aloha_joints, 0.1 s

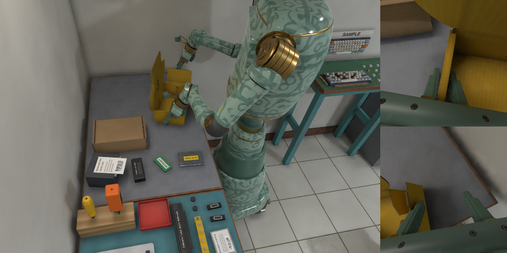R joints -3 12 6 108 50 -92 28, 417 -300 94, 45 14 -88, 0 -99 -16, 73. L joints 29 13 -73 85 24 -92 97, 416 56 26, 52 11 -85, -2 -99 -14, 17. Torso joints 460. Base. Camera 230 1007 990, 5 -69 -72, -99 -13 6
[0.506, 0.228, -1.272, 1.484, 0.423, -1.604, 1.687, 0.16, -0.048, 0.218, 0.113, 1.887, 0.875, -1.603, 0.483, 0.67, 0.460, 0.000, 0.000, 0.000]

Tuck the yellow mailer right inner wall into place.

[0.502, 0.221, -1.291, 1.456, 0.375, -1.581, 1.710, 0.15, -0.031, 0.161, 0.075, 1.943, 0.836, -1.681, 0.551, 0.67, 0.459, 0.000, 0.000, 0.000]
